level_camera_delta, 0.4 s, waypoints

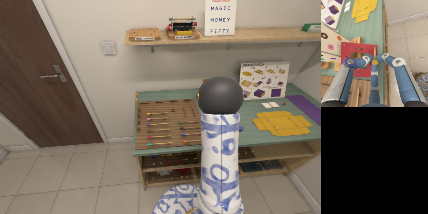R 389 648 450, 69 64 33, -25 64 -72, 9, tips 0 -12 146, 12 6 146, -12 6 146. Base. Head -2 43. Camera 1563, 0 68 73, 100 0 0

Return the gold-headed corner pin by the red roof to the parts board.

R496489496501506511491t500510495i486494492m513492493 B500500500 E500500
